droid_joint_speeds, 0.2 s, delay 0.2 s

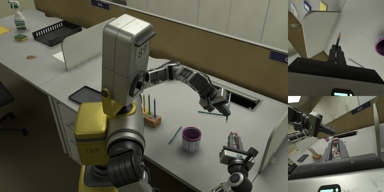R joints 21 10 -10 106 89 -69 142, 460 -9 249, 21 98 -1, 95 -20 -24, 21. L joints 73 43 -61 126 51 -98 136, 472 143 254, 64 -3 -77, -70 40 -59, 5. Torso joints 365. Base. Camera 102 -787 1053, 2 81 -59, 100 -5 -4

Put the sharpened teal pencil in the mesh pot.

[-0.02, 0.01, -0.01, 0.01, 0.01, 0.00, -1.90, 0.89, 0.27, 0.65, -0.36, 0.06, -0.01, -0.03, -1.56, 1.00, -0.003, 0.000, 0.000, 0.00]
